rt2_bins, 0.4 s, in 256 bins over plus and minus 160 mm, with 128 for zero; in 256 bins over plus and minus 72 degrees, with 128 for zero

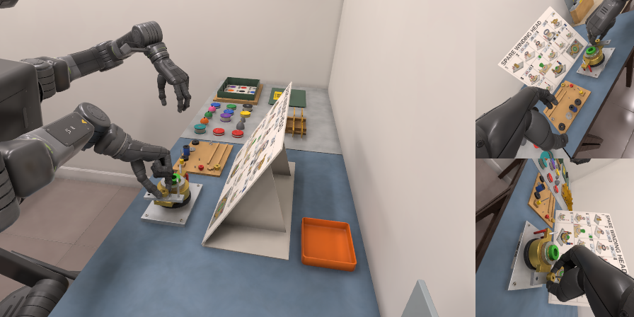R 464 -73 82, 40 -29 -87, 62 79 2, 7, tips 15 32 124, 16 61 124, 7 45 63, -10 43 56, -22 42 51. L 434 275 161, 0 0 -100, -81 58 0, 61, tips 15 -9 124, 24 -85 126, 6 -85 125, -10 -40 66, -21 -40 59. Base. Camera 619 -703 533, 2 87 -50, 100 -1 3

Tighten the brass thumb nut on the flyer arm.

0 128 128 127 128 128 127 229 128 124 129 128 131 129 128 128 128 128 128 128 128 128 128 128 128 128 128 128 128 93 128 128 128 128 128 128 128 128 128 128 128 128 128 128 128 128 128 128
